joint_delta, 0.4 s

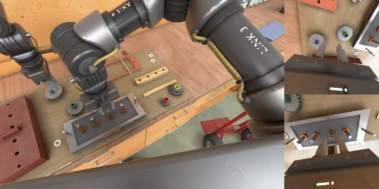R joints 109 -15 -104 104 -67 13 5, 366 88 115, 0 0 -100, 42 -91 0, 35. L joints 116 39 -120 111 -71 14 -90, 498 296 143, 0 0 -100, -94 -35 0, 35. Torso joints 804. Base. Head -9 57. Camera 120 -10 566, 54 -9 -84, -16 -99 0

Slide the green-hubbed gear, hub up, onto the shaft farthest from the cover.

R522621517617485502495500 L459486515590521437604500
